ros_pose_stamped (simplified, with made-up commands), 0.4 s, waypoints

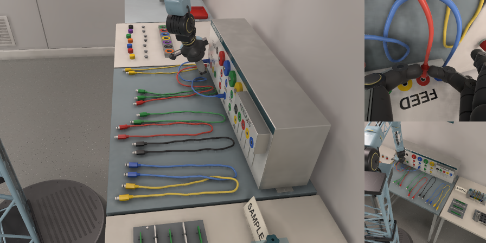R 806 -36 898, 53 15 -83, 29 89 34, 9, tips 0 -18 159, 30 93 177, 0 14 161, -30 93 177. Camera 34 -1026 1566, 44 65 -62, 84 -54 3
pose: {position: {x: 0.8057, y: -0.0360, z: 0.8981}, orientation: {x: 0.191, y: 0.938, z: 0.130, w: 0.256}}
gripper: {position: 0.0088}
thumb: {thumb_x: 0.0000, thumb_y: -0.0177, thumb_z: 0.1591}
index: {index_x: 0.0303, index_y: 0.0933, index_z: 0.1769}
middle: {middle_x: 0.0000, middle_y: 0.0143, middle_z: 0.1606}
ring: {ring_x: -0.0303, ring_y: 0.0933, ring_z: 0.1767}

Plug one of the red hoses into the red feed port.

pose: {position: {x: 0.8186, y: -0.0414, z: 0.8997}, orientation: {x: 0.191, y: 0.938, z: 0.131, w: 0.257}}
gripper: {position: 0.0000}
thumb: {thumb_x: 0.0000, thumb_y: -0.0046, thumb_z: 0.1510}
index: {index_x: 0.0303, index_y: 0.0929, index_z: 0.1774}
middle: {middle_x: 0.0000, middle_y: -0.0056, middle_z: 0.1485}
ring: {ring_x: -0.0303, ring_y: 0.0934, ring_z: 0.1767}
